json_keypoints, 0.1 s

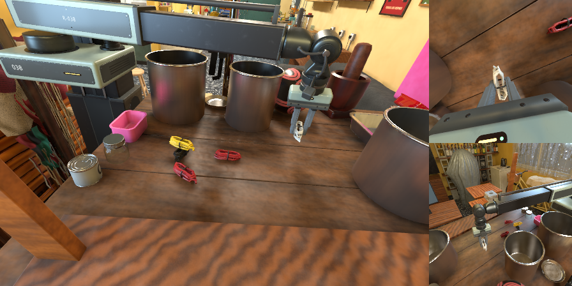R 155 886 111, -13 8 -99, -15 -99 -6, 26. Camera 761 667 447, -81 -7 -58, -13 99 7
{"arm": {"points": [170.5, 877.1, 229.6, 158.0, 909.1, 112.3, 151.3, 863.6, 109.6]}}

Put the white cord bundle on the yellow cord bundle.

{"arm": {"points": [174.6, 857.4, 230.3, 161.6, 884.5, 112.8, 156.1, 849.0, 110.7]}}
